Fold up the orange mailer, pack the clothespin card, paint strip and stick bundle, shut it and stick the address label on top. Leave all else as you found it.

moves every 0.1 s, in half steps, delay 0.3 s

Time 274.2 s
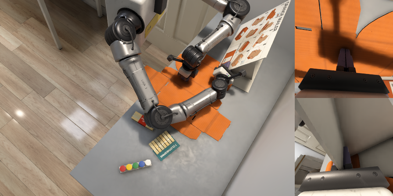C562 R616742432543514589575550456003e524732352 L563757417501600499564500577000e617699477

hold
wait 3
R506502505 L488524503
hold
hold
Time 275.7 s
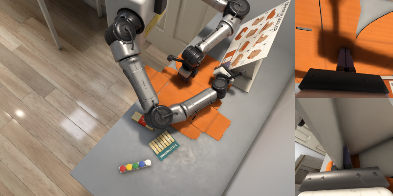C562 R616742432543514589575550456003e524732352 L563757417502600500564499577000e617699476

L500500500
L500490500500500502500
L498480500500500504514
L500476500
L496482496
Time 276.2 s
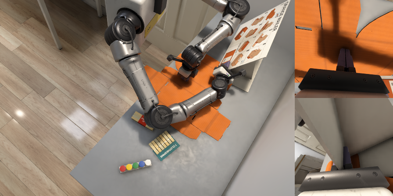C562 R616742432542514589575550456003e525731352 L563757417502600500564499577000e617699477

L476492472
L452500448
L440504433
L443506437500500500486
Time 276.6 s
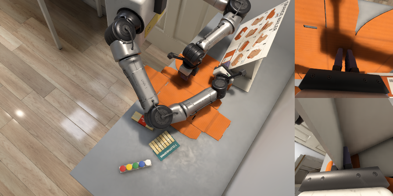C562 R616742432542515589575550456003e525731352 L562753416500600499564500577014e618697477

L465510463
L487516487
L500512500
hold
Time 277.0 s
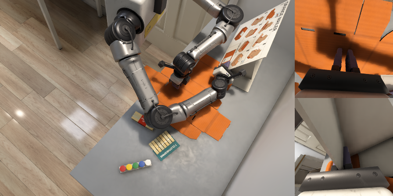C562 R616742432542514589575550456003e525731352 L550753404500600500564500577014e607699464

hold
hold
L500504500
L500508500
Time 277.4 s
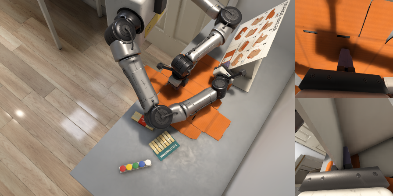C562 R616742432542514589575550456003e525731352 L550755403500600500564500577000e606700462

L500510500
L500508500
L500508500
L502508500
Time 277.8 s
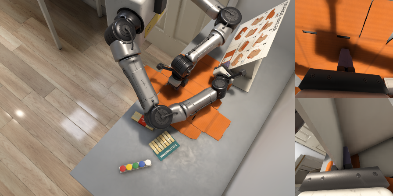C562 R616742432542514589575550456003e525731352 L550756403500600500564500577000e606700462

L502510500
R500500500500500500500 L500512500
L500514500
L498518502
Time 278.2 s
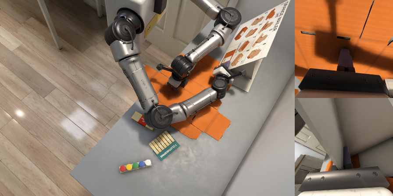C562 R616742432542514589575550457003e525731352 L550757403500600499564500577000e606701462

L498520504
L496524504
hold
hold
hold
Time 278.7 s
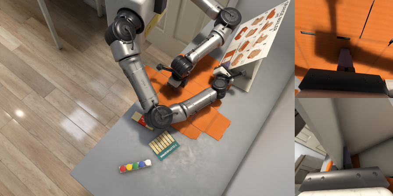C562 R616742432542514589575550457003e524731352 L550757403500600499564501577000e606701462

R502502502
L494524503
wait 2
R504502502
hold
L492524503
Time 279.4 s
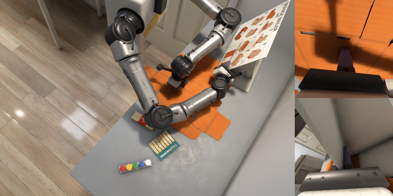C562 R616742432542514589575551457003e524731352 L550757403500600500564500577000e605701462

Le494506495
hold
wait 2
R506502505
hold
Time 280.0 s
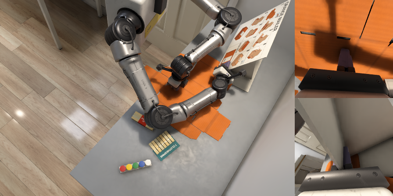C562 R616742432542514589575551457003e524731352 L550757403501600500564500577000e605700462

L490524503
R508502505
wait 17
L490526503
L490528503
L488528503
R510502505 L488530503
L488532503
hold
L486532503
hold
hold
R511504507
hold
hold
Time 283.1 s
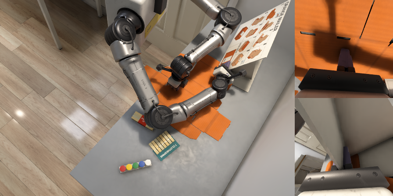C562 R616742432542514589575551457003e524731352 L550757403501600500564499577000e605700462

hold
L484534503
R513504507
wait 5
R515504509 L482534500
hold
hold
hold
R517502510
hold
hold
hold
hold
R517502512
hold
hold
hold
R519502512
hold
hold
hold
R519502514
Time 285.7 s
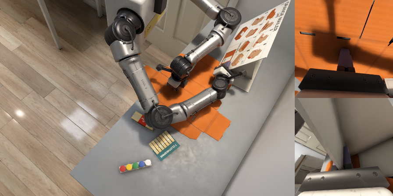C562 R616742432542514590575551457003e525732352 L550757403502600501564498576000e605700461

hold
hold
hold
hold
hold
hold
hold
hold
hold
hold
R521502516
hold
hold
L480534500
hold
hold
hold
hold
hold
hold
hold
hold
hold
L482534500
hold
hold
hold
hold
hold
L482532500
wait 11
R521502518
hold
hold
hold
hold
hold
L482534500
R523502518
hold
hold
hold
hold
hold
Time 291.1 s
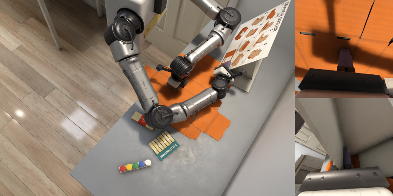C562 R616742432542514590575551457003e525732352 L550757403502600501564498576000e605700461

hold
hold
hold
hold
hold
R523502518
hold
hold
hold
hold
hold
hold
hold
hold
hold
hold
hold
hold
hold
R523502518
hold
hold
hold
hold
R522502520
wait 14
R522504520
hold
hold
hold
hold
hold
hold
hold
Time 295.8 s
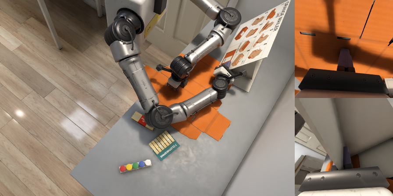C562 R617742432543513590575551457003e525732353 L550757403502600501564498576000e605700461

hold
R522504520
hold
hold
hold
hold
hold
hold
R522504520
hold
hold
hold
hold
hold
hold
hold
R522504522
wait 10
R522502520
L484532501
hold
hold
hold
hold
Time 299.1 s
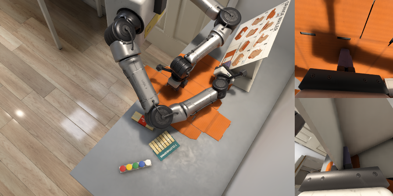C562 R617741432543513589575551457003e525732353 L550757403502600501564498576000e605700461

hold
hold
hold
hold
hold
R522502520496498500500
hold
hold
hold
hold
hold
R522502522
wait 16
R522502522
hold
hold
hold
hold
hold
hold
hold
hold
hold
R522504522
hold
hold
hold
hold
hold
hold
hold
R522504522
hold
hold
hold
hold
hold
hold
R522504522
hold
hold
hold
hold
hold
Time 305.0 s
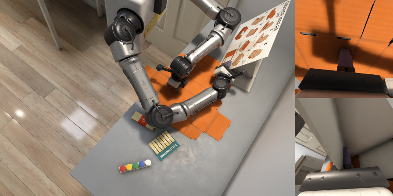C562 R617741432543512590575551457003e526733353 L550757403502600501564498576000e605700462

hold
R522504522
hold
hold
hold
hold
R522504524
hold
hold
hold
hold
hold
hold
hold
R524504522
hold
hold
hold
hold
L484534503
hold
hold
hold
hold
hold
hold
hold
R524504524
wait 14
R524504524
hold
hold
hold
hold
hold
L482534502
hold
hold
hold
hold
R524504524
hold
hold
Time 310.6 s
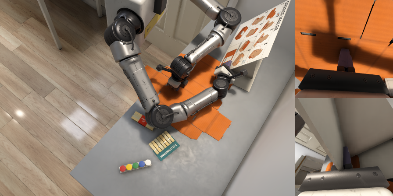C562 R618741433543512590575551457003e526733354 L550757403502600501564498576000e605700462

hold
hold
hold
hold
hold
hold
hold
R524504524
hold
hold
hold
R526504526
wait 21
R526504526
hold
hold
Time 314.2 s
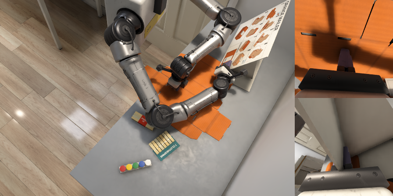C562 R618741433543512590575551458003e526733354 L550757403502600501564498576000e605700462

hold
hold
hold
hold
L484534503
hold
hold
hold
hold
R524504524
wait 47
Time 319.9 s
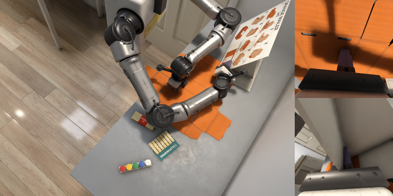C562 R618741433542512590575551458003e527733354 L550757403502600501564498576000e605700462

hold
hold
hold
hold
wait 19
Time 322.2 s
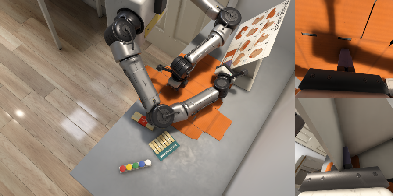C562 R618741433542512590575551458003e527733354 L550757403502600501564498576000e605700462

hold
hold
R520504522
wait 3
R520504522
hold
hold
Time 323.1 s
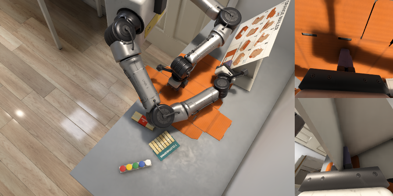C562 R618741433542512590575551458003e527733354 L550757403502600501564498576000e605700462

hold
hold
hold
hold
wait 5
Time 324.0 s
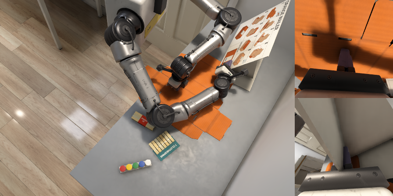C562 R619741433542512590575551458003e527733354 L550757403502600501565498576000e605700462

hold
hold
hold
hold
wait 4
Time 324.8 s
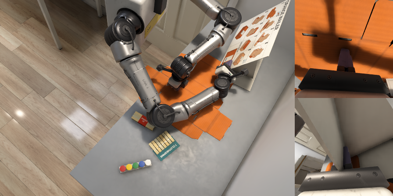C562 R619741433542512590575551458003e527733354 L550757403502600501565498576000e605700462

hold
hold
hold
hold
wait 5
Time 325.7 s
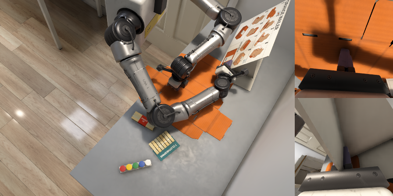C562 R619741434542512590575551458003e527733354 L550757403502600501565498576000e605700462

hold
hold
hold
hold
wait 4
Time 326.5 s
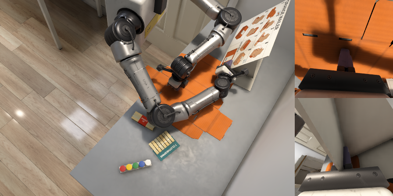C562 R619741434542512590575551458003e527733354 L550757403502600501565498576000e605700462

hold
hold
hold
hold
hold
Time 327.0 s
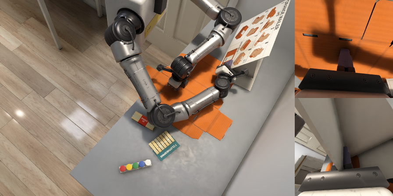C562 R619741434542512590575551458003e527733355 L550757403502600501565498576000e605700462

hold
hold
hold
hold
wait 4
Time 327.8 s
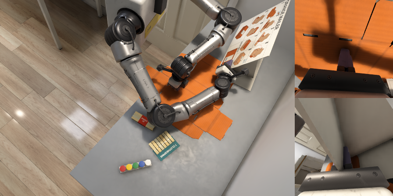C562 R619741434542512590575551458003e527733355 L550757403502600501565498576000e605700462

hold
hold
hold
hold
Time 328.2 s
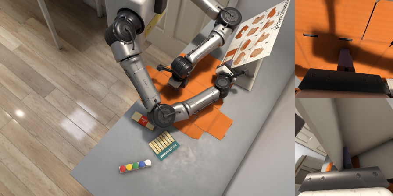C562 R619741434542512590575551458003e527733355 L550757403502600501565498576000e605700462

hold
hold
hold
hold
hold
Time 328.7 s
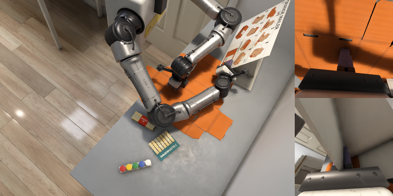C562 R619741434542512590575551458003e528733355 L550757403502600501565498576000e605700462

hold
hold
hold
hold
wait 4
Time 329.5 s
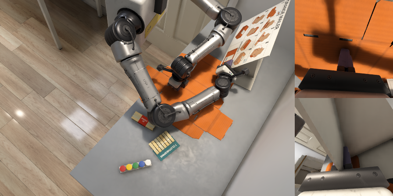C562 R619741434542512590575551458003e528733355 L550757403502600501565498576000e605700462

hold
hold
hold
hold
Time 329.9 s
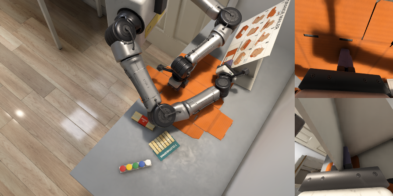C562 R620741434542512590575551458003e528733355 L551757403502600501565498576000e605700462

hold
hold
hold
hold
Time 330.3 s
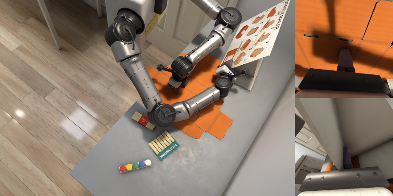C562 R620741434542512590575551458003e528733355 L551757403502600501565498576000e605700462

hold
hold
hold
R511506515
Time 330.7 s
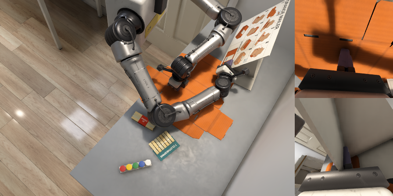C562 R620741434542512590575551458003e528733355 L551757403502600501565498576000e605700462

hold
hold
R513506515
hold
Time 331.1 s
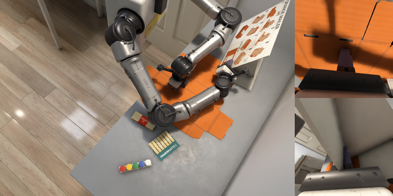C562 R620741434542512590575551458003e528733355 L551757403502600501565498576000e605700462

hold
hold
R513506515
hold
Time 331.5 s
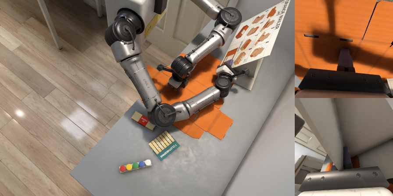C562 R620741434542512590575551458003e528733355 L551757403502600501565498576000e605700462

hold
R513506515
hold
hold
R513506515
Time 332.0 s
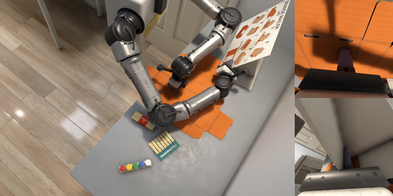C562 R620741434542512590575551458003e528733355 L551757403502600501565498576000e605700462

hold
hold
R513506515
hold
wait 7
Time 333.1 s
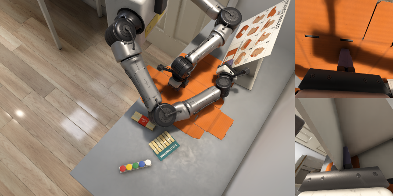C562 R620741435541512590576551459003e528733355 L551757403502600501565498576000e605700462

hold
hold
hold
hold
hold
R511506515
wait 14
R511506513
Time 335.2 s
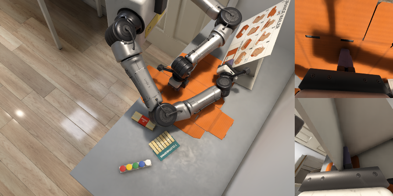C562 R621741435541513590576551459003e529733355 L551757403502600501565498576000e605700462

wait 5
L476536504
R509506513
hold
hold
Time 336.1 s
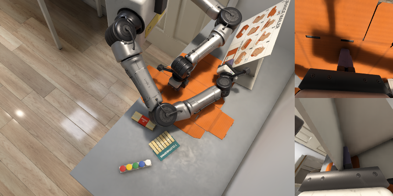C562 R621741435541512590576551459003e529733356 L551757403502600501565498576000e605700462

hold
hold
hold
hold
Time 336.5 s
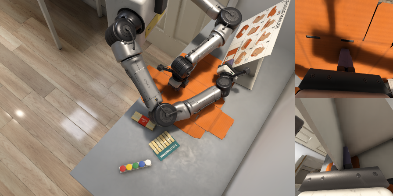C562 R621741435541512590576551459003e529733356 L551757403502600501565498576000e605700462

R509506513
hold
hold
hold
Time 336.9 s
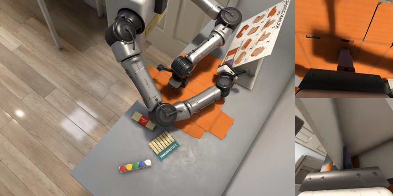C562 R621741435541512590576551459003e529733356 L551757403502600501565498576000e605700462

hold
hold
R509506515
hold
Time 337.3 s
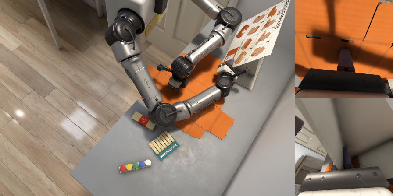C562 R621741435542512590576551459003e529733356 L551757403502600501565498576000e605700462

hold
hold
hold
hold
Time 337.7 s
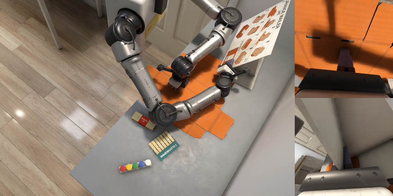C562 R621741435542512590576551459003e529734356 L551757403502600501564498576000e605700462

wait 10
R509506515
hold
R511506515
hold
hold
R511506515
R513506515
hold
hold
hold
R515506517
hold
hold
hold
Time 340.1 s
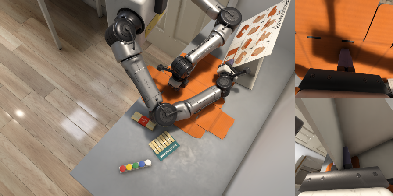C562 R621741435542512590576550459003e529734356 L551757403502600501564498576000e605700462

hold
hold
hold
hold
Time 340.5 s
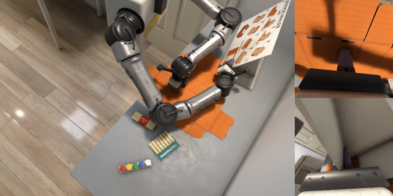C562 R621741435541512590576551459003e530733356 L551757403502600501564498576000e605700462

R513508515
hold
hold
hold
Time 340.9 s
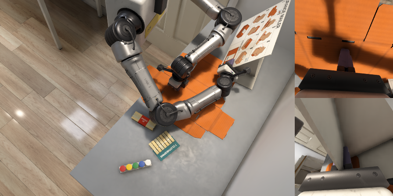C562 R622741435541512590576551459003e530733356 L551757403502600501564498576000e605700462

R513508515
hold
hold
hold
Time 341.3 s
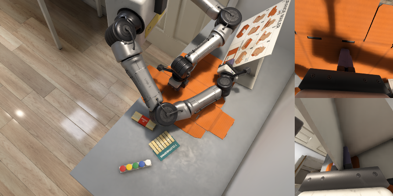C562 R622741436541512590576551459003e530733356 L551757403502600501564498576000e605700462

R513508515
hold
hold
hold
hold
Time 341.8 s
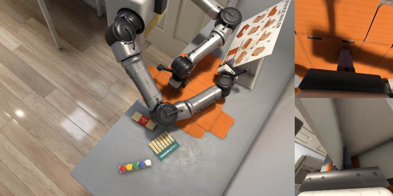C562 R622741436541512590576551459003e530733356 L551757403502600501564498576000e605700462

hold
R513508513
hold
R513508513
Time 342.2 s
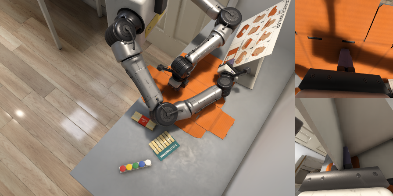C562 R622741436541512590576551459003e530733357 L551757403502600501564498576000e605700462

hold
hold
hold
R513508513
hold
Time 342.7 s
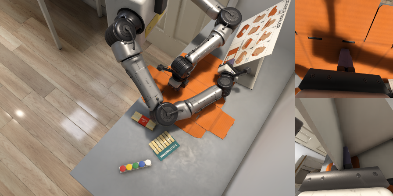C562 R622741436541512590576551459003e530733357 L551757403502600501564498576000e605700462

hold
hold
R513508513
hold
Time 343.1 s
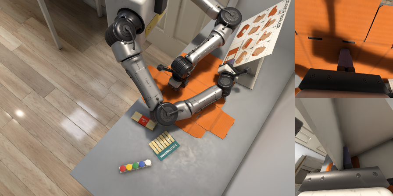C562 R622741436541512590576551459003e530733357 L551757403502600501564498576000e605700462

hold
hold
hold
hold
